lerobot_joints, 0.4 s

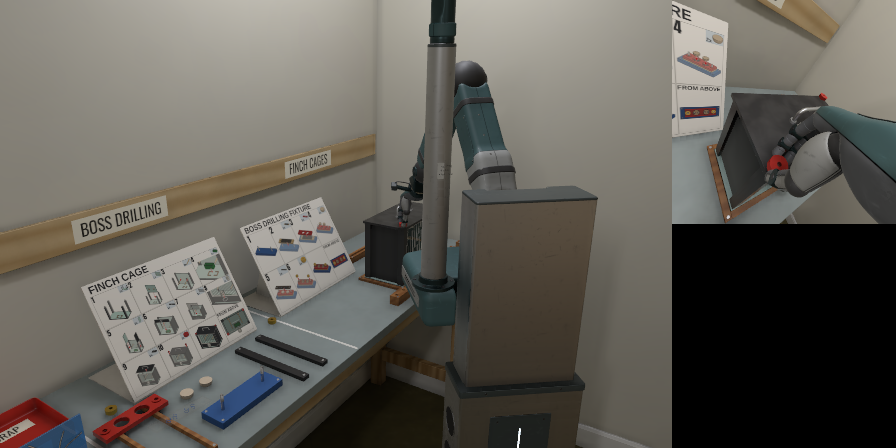R joints -8 28 118 -5 16, 599 105 237, 4 17 -98, 100 -7 3, 17, tips 15 29 124, 22 61 126, 4 62 125. Torso joints 740. Base. Camera -1096 454 798, 95 -7 -31, -8 -100 -2
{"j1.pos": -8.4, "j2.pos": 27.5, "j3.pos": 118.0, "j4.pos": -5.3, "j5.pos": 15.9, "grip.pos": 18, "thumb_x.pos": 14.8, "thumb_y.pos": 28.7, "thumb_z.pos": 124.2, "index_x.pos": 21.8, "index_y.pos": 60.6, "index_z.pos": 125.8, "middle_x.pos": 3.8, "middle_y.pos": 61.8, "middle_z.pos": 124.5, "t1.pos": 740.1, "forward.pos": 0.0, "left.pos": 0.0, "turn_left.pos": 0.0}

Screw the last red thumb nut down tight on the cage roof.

{"j1.pos": -8.4, "j2.pos": 27.5, "j3.pos": 118.0, "j4.pos": -5.3, "j5.pos": 15.7, "grip.pos": 33, "thumb_x.pos": 14.7, "thumb_y.pos": 19.9, "thumb_z.pos": 124.3, "index_x.pos": 21.7, "index_y.pos": 70.2, "index_z.pos": 125.4, "middle_x.pos": 3.8, "middle_y.pos": 70.4, "middle_z.pos": 124.8, "t1.pos": 740.1, "forward.pos": 0.0, "left.pos": 0.0, "turn_left.pos": 0.0}
